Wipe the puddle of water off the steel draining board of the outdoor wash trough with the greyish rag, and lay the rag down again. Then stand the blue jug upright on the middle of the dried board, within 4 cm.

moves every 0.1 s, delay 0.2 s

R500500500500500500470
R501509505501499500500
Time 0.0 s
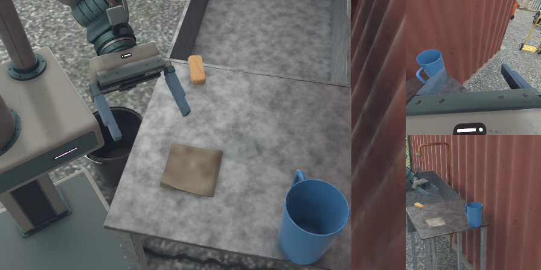C553 R479638356543537418414488450110e397549391

R504523514503498501500
R506537522505496501500
R508546528507495501500
R507550529508495502500
R508551530508495502500
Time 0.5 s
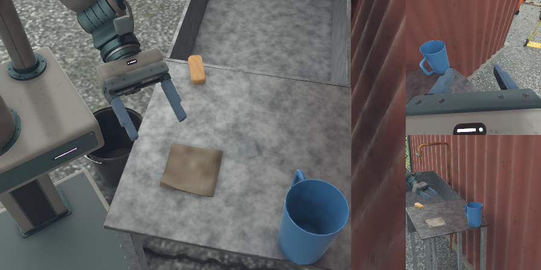C553 R481648362546541422416490446080e404551393

R508551530507495502500
R508551531507494502500
R508550531508494502500
R508550531508495501500
R506544527507496501500
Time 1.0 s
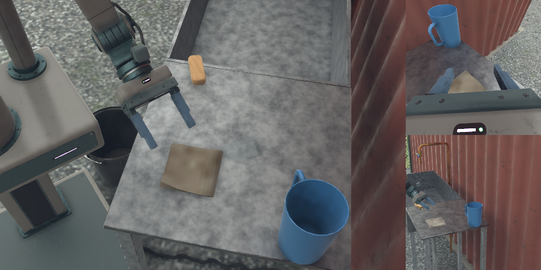C553 R485674377551552432422495438080e426560400

R505536522506496501500e525522514
R503522514504497501500
R501510506
hold
hold
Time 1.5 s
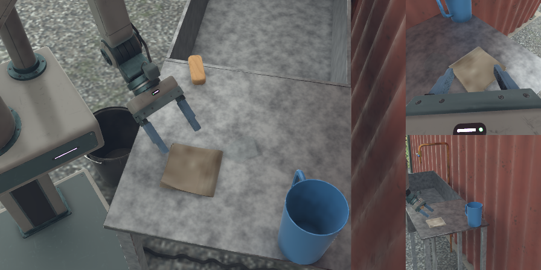C553 R488692389554559440426500433080e442572407

hold
hold
R505509491
R511518483
R515526478
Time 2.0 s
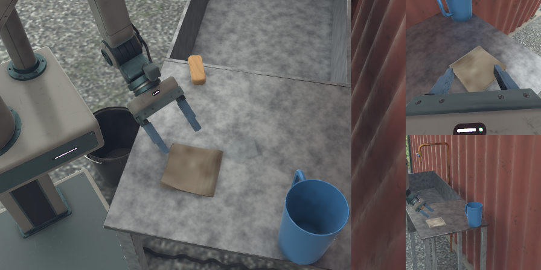C553 R488692388554559441426500432080e442572407

R514526480
R509524485
R506519492
R503511497
hold
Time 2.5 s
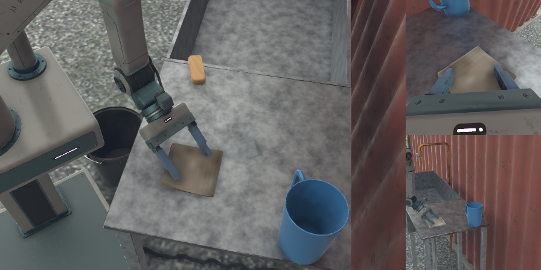C553 R494705379554559441426500433080e453582404

hold
hold
R499502500501500501490
R499501500501500501490
R499501500501500500490
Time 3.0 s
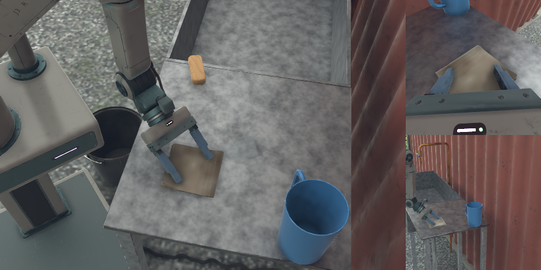C553 R495706379555559440426500433080e455584404

R500500500500500500490
R500500499500500501490
R502500497500500501490
R508500489501500500490
R515501482501500500490
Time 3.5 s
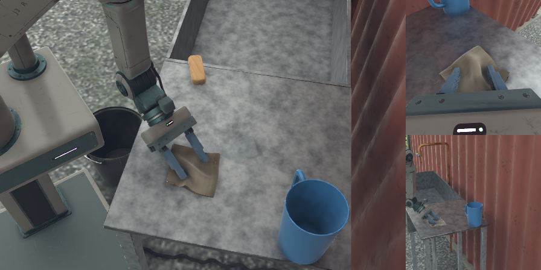C553 R495705379554559440426500433051e454584404

R521501484500500500490
R523500494500499500490
R522500510500499500490
R519501522500500500490
R518501530500500500490
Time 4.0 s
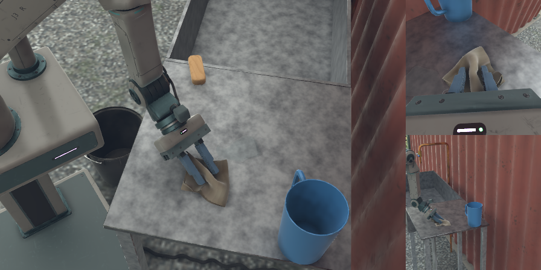C553 R503705373554559441426500432023e456584400

R518500532500500500490
R519500532501500500493
R519501531501500500494
R521501528
R525501526
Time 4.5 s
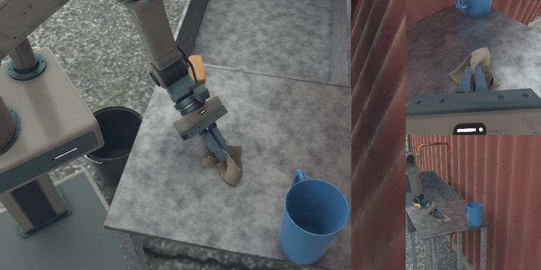C553 R513705388554560441426500433006e457587406

R529501523
R531500518500499500490
R532501507
R530501495
R517501480
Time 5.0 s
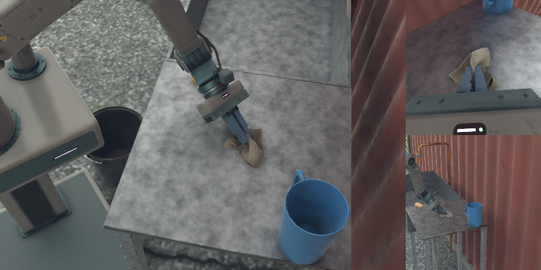C553 R526705399554560441426499432005e459592411

R499500471
R480500471
R468501481
R466501501
R473501520
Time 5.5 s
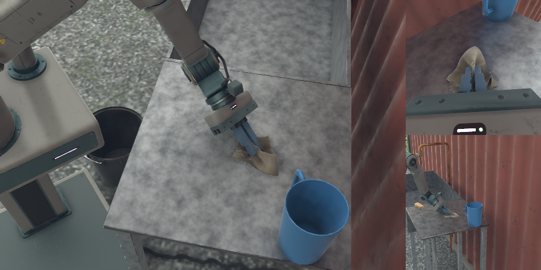C553 R527705390555560441427500432005e461592406

R492501532
R511501536
R527501531
R535500523
R540500510
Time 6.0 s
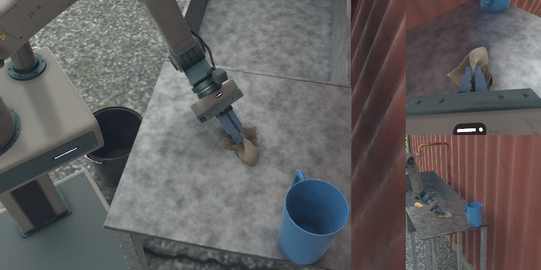C553 R524705402554559440426500432005e459593412

R540501496
R528501478
R512500466
R491500463
R474501467
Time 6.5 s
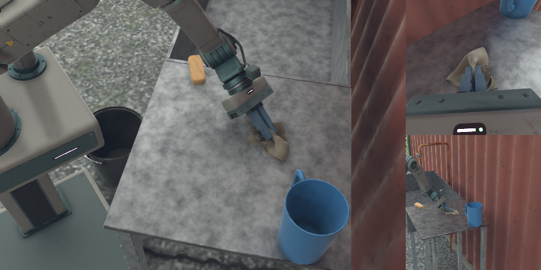C553 R539705400554560441426500432005e463599411

R462501484
R460500502
R475501523
R496501536
R519501536
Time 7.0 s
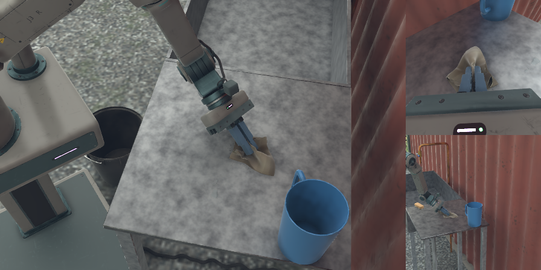C553 R525705392555559441427500432005e460592407

R534501525
R537501500
R529500478
R508500463
R486500458
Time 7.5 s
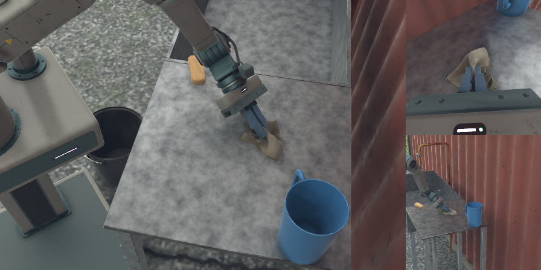C553 R537705402554559440426499433005e462597412

R468500462
R458501468
R456501472
R457501473
R461501474
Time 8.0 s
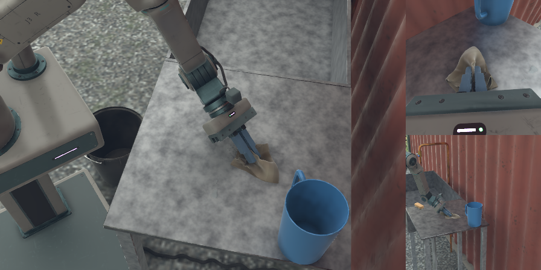C553 R526705384555559441427500432005e460591404

R465501475
R466501477
R465501480
R462500492
R461500506
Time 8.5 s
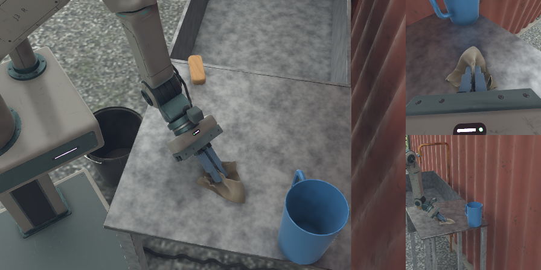C553 R507705372555559441427500432005e457585399

R463501516
R470501517
R482501511
hold
hold
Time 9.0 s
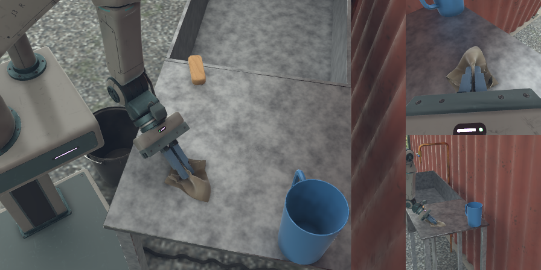C553 R490705375555559441427500432005e455583402

hold
R511500491
R522500481
R530501475
R529501475
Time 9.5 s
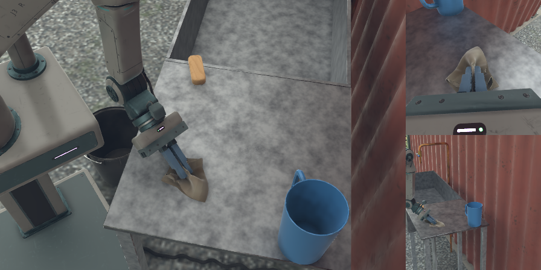C553 R491705374554560441427500432005e454583402

R525500479
R522501483
R520500488
R519500495
R515501506
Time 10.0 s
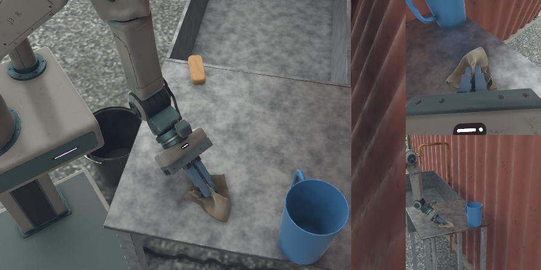C553 R504705363554560441426500432005e456584394

R510501517
R508500524
R509501526
R512501524
R514501523
